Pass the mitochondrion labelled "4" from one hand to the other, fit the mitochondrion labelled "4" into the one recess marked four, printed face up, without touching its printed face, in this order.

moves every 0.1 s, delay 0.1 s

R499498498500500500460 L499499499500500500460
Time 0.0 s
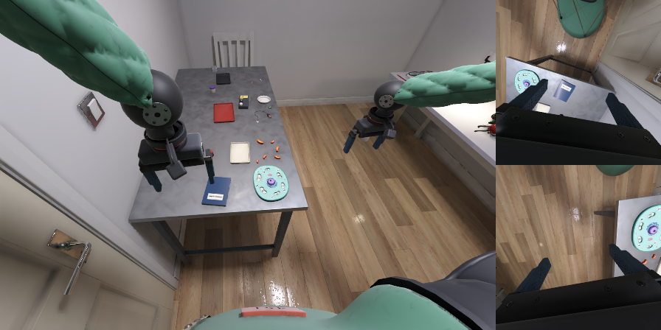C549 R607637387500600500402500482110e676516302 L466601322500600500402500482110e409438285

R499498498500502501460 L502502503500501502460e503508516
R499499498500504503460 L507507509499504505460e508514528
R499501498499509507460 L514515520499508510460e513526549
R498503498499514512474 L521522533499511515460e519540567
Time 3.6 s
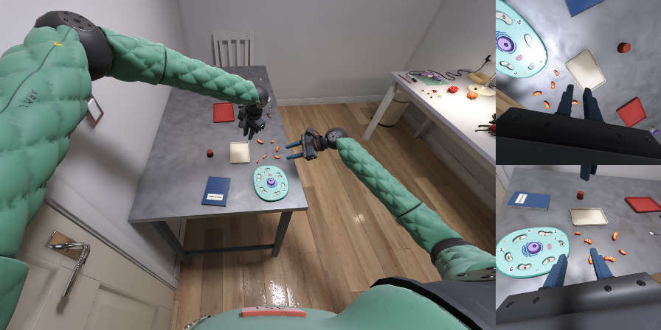C549 R542673417419555520505473596044e640653291 L503657430488599511430484570019e419543356

R458518511487504510500 L503513533494508493500
R459518508487504508500 L503513532494507493500
R466514506489503506500 L502509526495505494500
R471513503491502504500 L501506518496504496500
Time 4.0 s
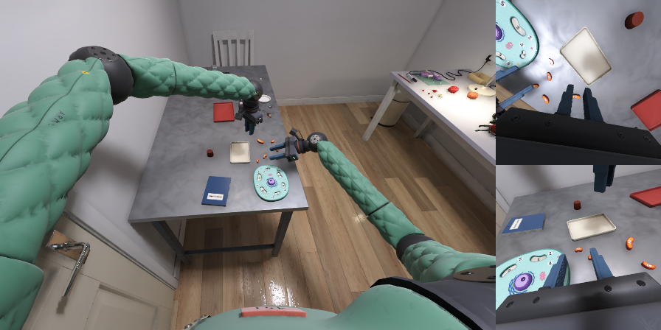C549 R525680421413547515512492599044e625660297 L504663443498600502436498577019e424557357

R480508502494501502500 L501502508498503498500
R486504501496501502500 L501500502500501499500
R493502500
L499497499
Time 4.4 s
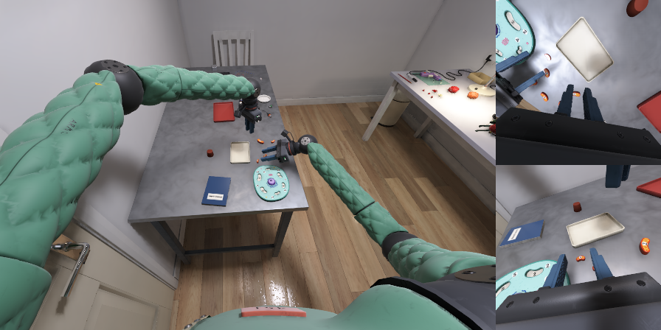C549 R519683422412545513514500599044e621662299 L505664446500600500438500579019e426560357

hold
hold
hold
L499498498
hold
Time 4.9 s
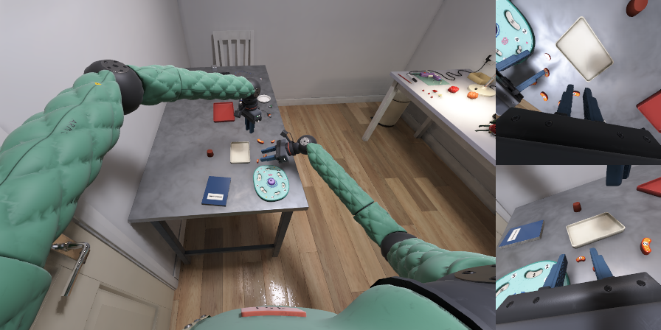C549 R519683422412545513514499599044e620662300 L505664446500600500438500579019e426560357

hold
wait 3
R499497498 L499497498
L498496497
hold
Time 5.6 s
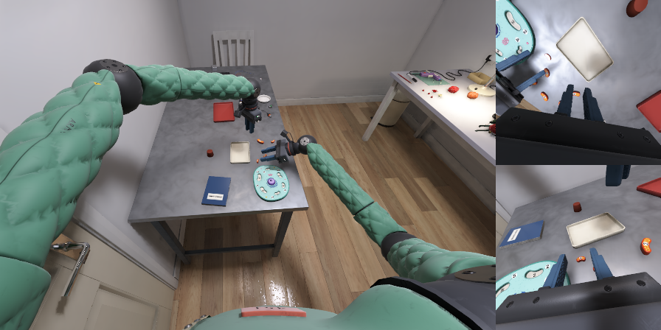C549 R519683422412545513514499599044e620662299 L505664446500600500438500579019e426560357

L499498498
hold
R499498499500500500486
R497501499
R493505500
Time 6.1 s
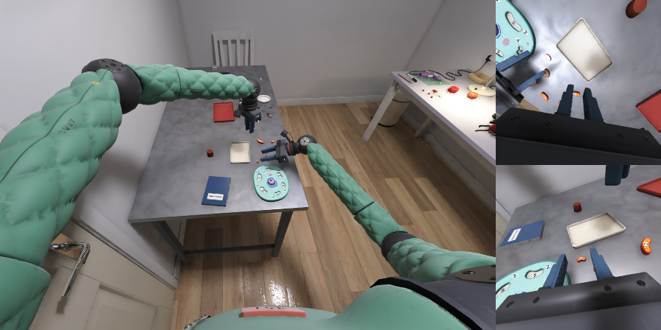C549 R519683422412545513514499599044e620662299 L505663446500600500438500579019e425560357

R489510500499500500500
R487514501
R489514500
R493511499
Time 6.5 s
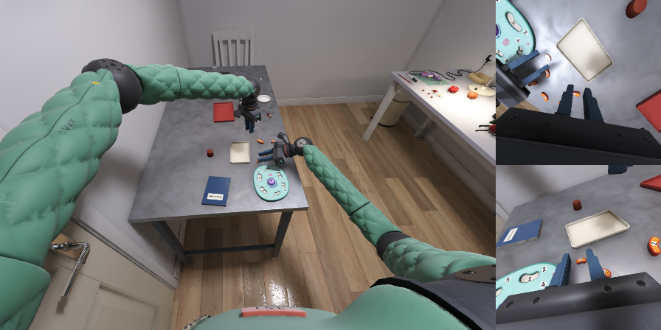C549 R515687423412545512514501599030e616664300 L505663446500600500438500579019e425560357

R497508499
R499505499
hold
hold
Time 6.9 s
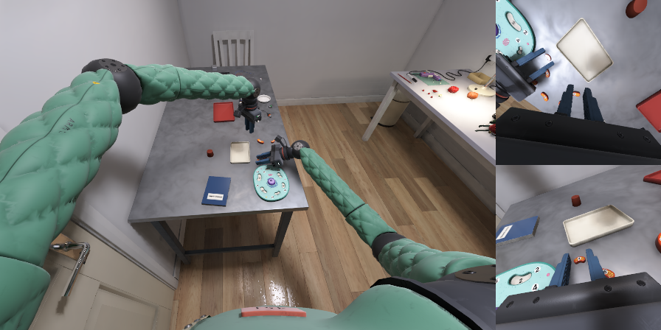C549 R513692423412545512514500599030e614665300 L505663445500600500438500579019e425560357

hold
R500499499500500499497
R500499499500500500496
R499498499500500500500
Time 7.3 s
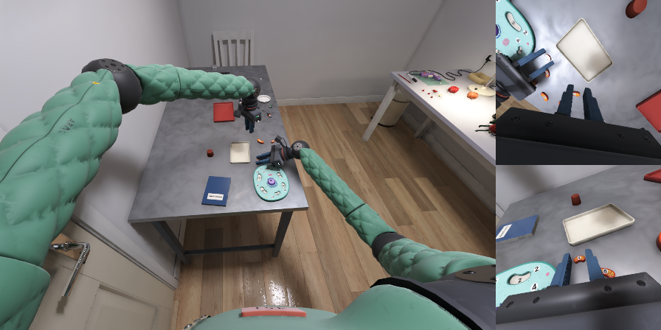C549 R514692423412546512514500599026e614665300 L505663446500600500438500579019e425560357

R499498499500500500497
hold
R500498499500500500497
hold
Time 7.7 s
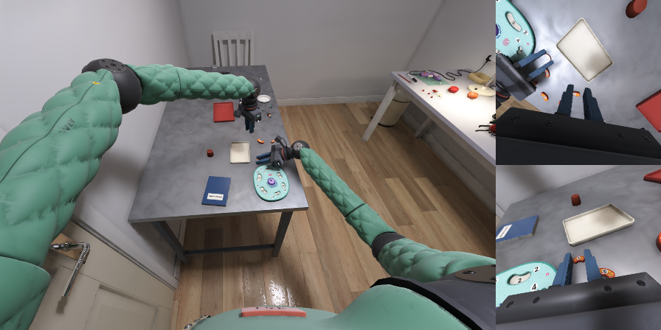C549 R513692423412545512514501599021e614665300 L505663445500600500438500579019e425560357

hold
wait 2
R499495499 L501500495500495500500e511506500
R499491499 L502502489500490500500
R500484499500502500500 L506504482500486500500
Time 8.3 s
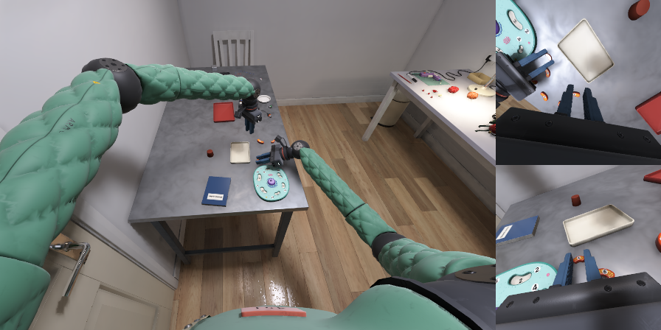C549 R513691423412545512514501599021e614665300 L506665444500600500433500574019e426559357

R502480499501506501500 L508507477500484500500
R505478500501513503500 L513507474500488500500
R507479501501521504500 L516508474500494500500e509507500
R510481502502526506500 L517508475e514508502
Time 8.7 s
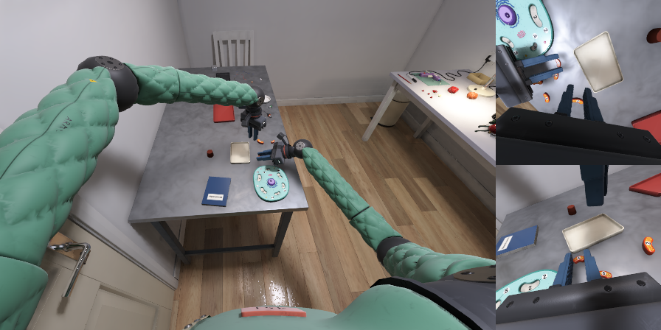C549 R516683423414542528532501595021e618666293 L511669434500600500421500562019e425558357

R512483502503528506500 L515508479e513509501
R510488501503523505500 L512508484
R506491501503515503500 L508507490
R502495501502508502500 L505505494
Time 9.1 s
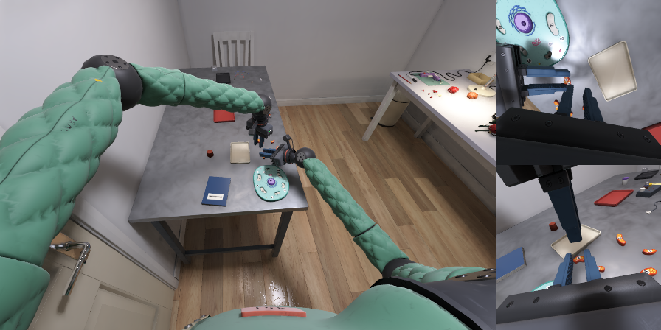C549 R520678425425535555559500580021e616672281 L516672428500600500421500562019e427558358

L503503496
hold
L500499498
hold
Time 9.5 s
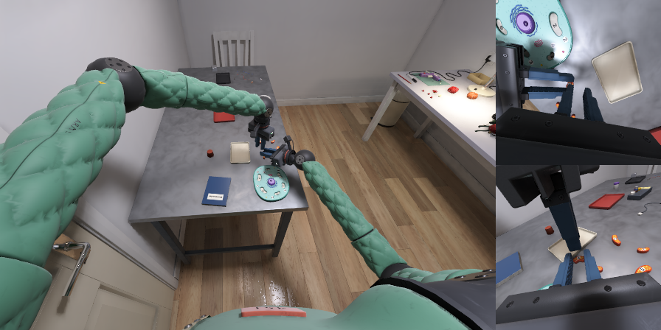C549 R520678425426534558561501579021e615673280 L517673427500600500421500562019e428559357

hold
hold
L499498499
R499498499
hold
R499498499
L500498498
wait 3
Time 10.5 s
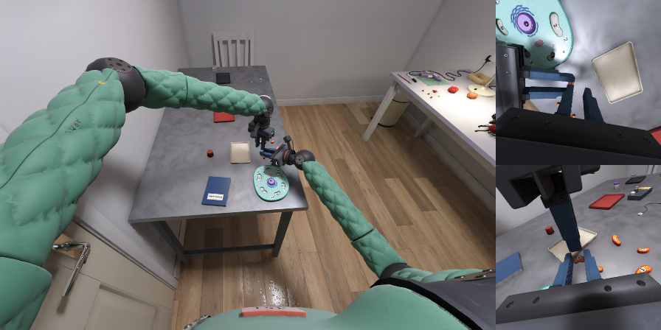C549 R520678425426534558561500579021e615673280 L517673427500600500421500562019e428559357

hold
L499498499500499499500
L499499499
L500499498
L502500497
L503501496
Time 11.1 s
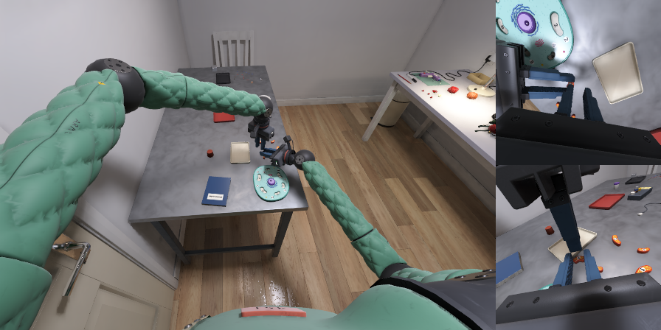C549 R520678425426534558561500579021e615673280 L517674427501600500421501561019e427560357

L503502496
L503502496
L503502496
L503502496
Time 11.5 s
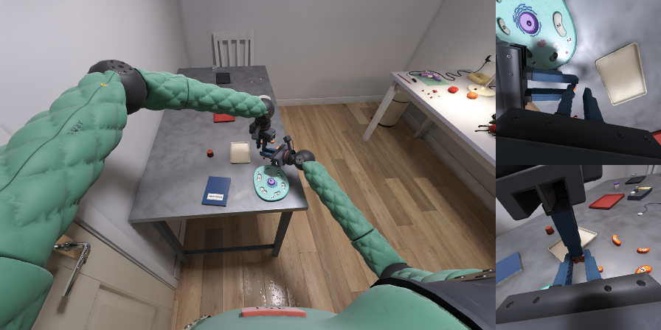C549 R520678425426534558561501579021e615673280 L519675426501600500421501561019e428560357

L503502496
L502502496
L502503496
L501503497
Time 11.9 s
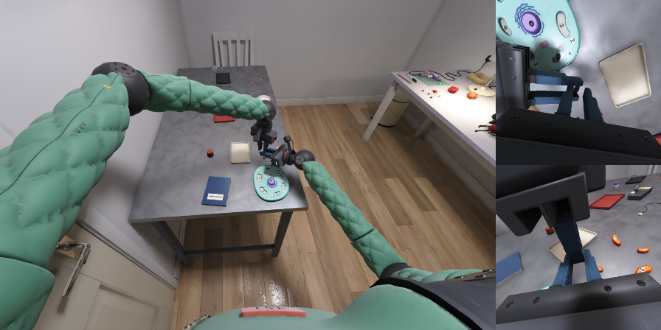C549 R520678425426534558561500579021e615673280 L520677425501600500421501561019e429562357

L500504498
L500503499
L500502498
L499500498
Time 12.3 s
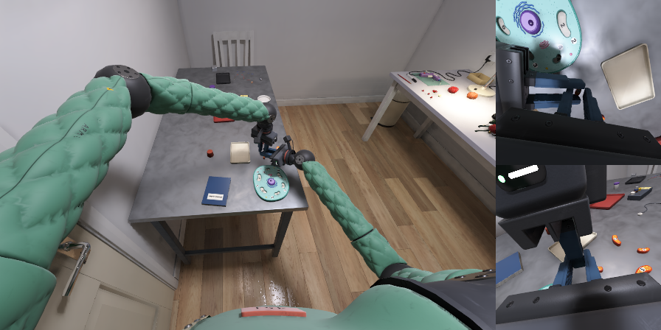C549 R520678425426534558561500579021e615673280 L521679424501600500421501561019e430563357

hold
hold
L499498499500500500497
L499498499500500500496
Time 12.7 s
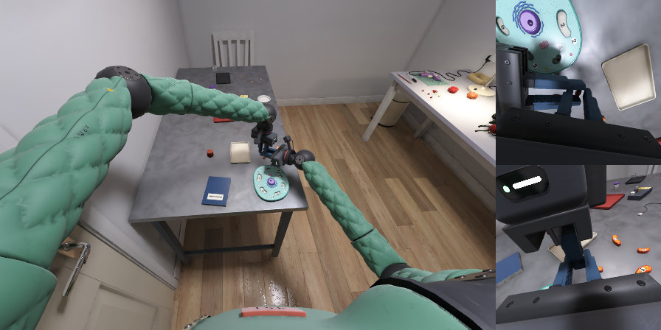C549 R520678425426534558561500579021e615673280 L521679424501600500421501561019e430563357

hold
L500498498500500500497
hold
L499498499501500500497
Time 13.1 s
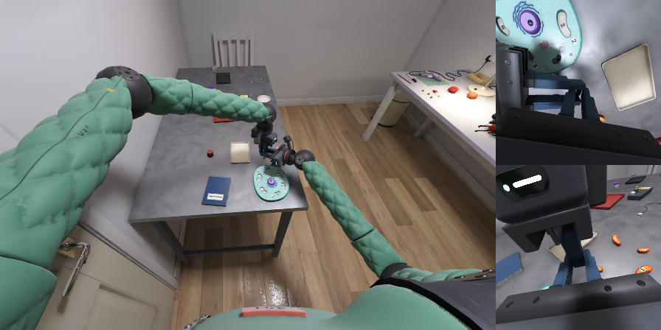C549 R520678425426534558561501579021e615673280 L521679424500600500421501561012e430564357

hold
L499499499500500500500
hold
hold
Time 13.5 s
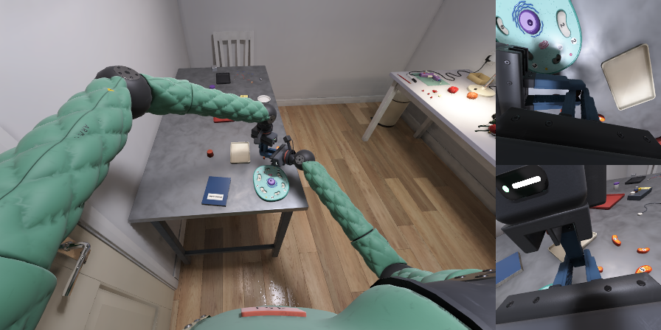C549 R520678425426534558561500579021e615673280 L521679424500600500421500561011e430563357

R499498499500500500517
hold
hold
hold
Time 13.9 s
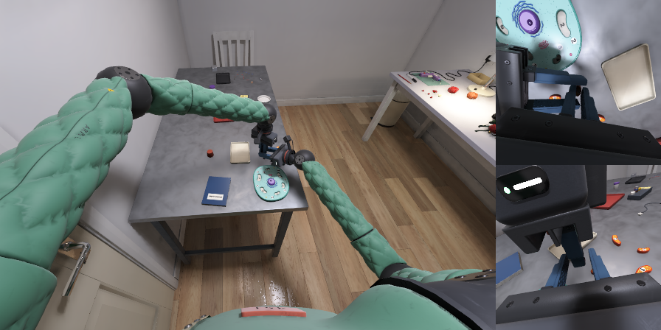C549 R520678425426534558561501579038e615673280 L521679424500600500421500561011e430564357

hold
R503498496499500498500
R508497492498500497500
R517495486496500495500 L499498498500502500500e508505500
R527493480494500492500 L499499497500505500500
R537489479493500490500 L503502491501513500500
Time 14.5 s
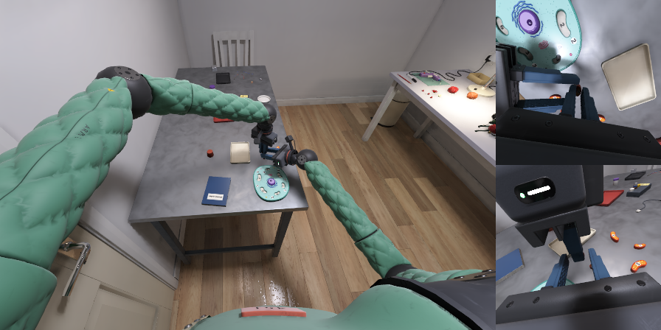C549 R525677421428541556561501579038e623670277 L521680424500600500422501563011e431563357

R542486482493500491500 L510506482500523500500
R548484486494500492500 L517508474500530500500e512511500
R551482489494499492500 L522509469500534500500
R550482491494499493500 L519507473501529500500
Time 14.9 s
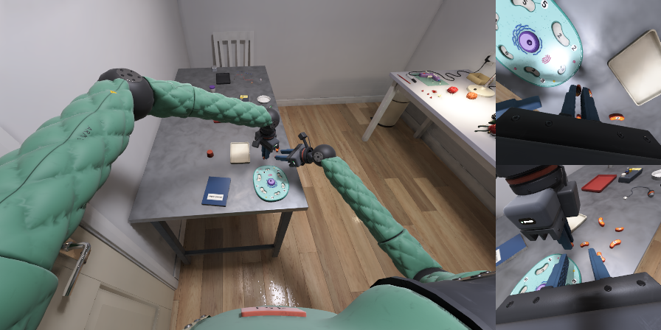C549 R541673415433553552562500579038e634664275 L525682418500600500443501582011e431565357

R548482492495500494500 L514504480500520500500
R539485494496500495500e528475502 L506501489500511500500
R525489495497500496500 L502499495
R513493497
